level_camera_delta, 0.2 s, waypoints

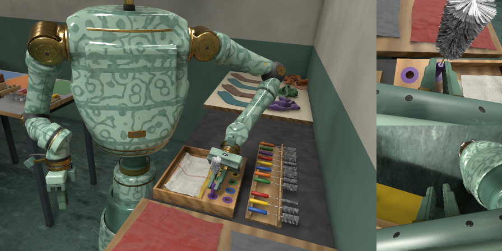R -352 600 671, 2 99 -13, -18 13 97, 15. L 109 564 735, -41 59 -70, -86 0 51, 13. Base. Camera 646, 2 43 90, 100 -5 0

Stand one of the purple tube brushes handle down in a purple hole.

R500500500 L500505500500500500497 B500500500
